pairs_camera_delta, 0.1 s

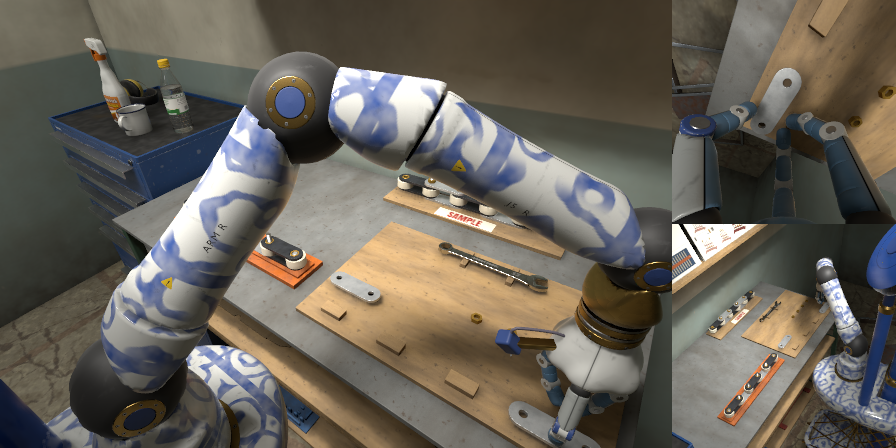R 289 226 475, 8 81 58, 62 -49 61, 28, tips 0 -43 147, 10 5 146, -10 5 147. Base. Camera 542, -7 -81 -58

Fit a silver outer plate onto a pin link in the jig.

position x=+0 y=+3 z=+3 grip=-1 thumb thumb_x=+0 thumb_y=+0 thumb_z=+0 index index_x=+0 index_y=+0 index_z=+0 middle middle_x=+0 middle_y=+0 middle_z=+0 | base forward=+0 left=+0 turn_left=+0.0
